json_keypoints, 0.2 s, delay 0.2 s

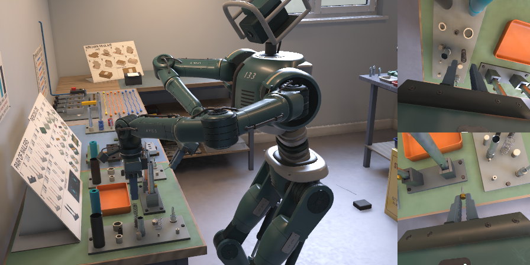R 362 -88 863, 55 1 -84, 2 -100 0, 10. L 524 182 903, 0 0 -100, 1 -100 0, 28. Base. Camera 581 1391 1498, -20 -92 -33, -98 22 -3
{"right": {"points": [296.9, -89.4, 963.5, 362.2, -73.2, 862.9, 362.7, -103.5, 862.9]}, "left": {"points": [523.7, 181.7, 1022.8, 523.9, 157.4, 902.8, 523.4, 205.7, 902.7]}, "base": [0.0, 0.0, 0.000]}

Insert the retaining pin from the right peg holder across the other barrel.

{"right": {"points": [258.7, -66.9, 935.2, 350.6, -54.9, 858.3, 351.0, -74.9, 858.3]}, "left": {"points": [523.7, 182.0, 1011.4, 523.8, 158.2, 891.3, 523.4, 206.6, 891.5]}}
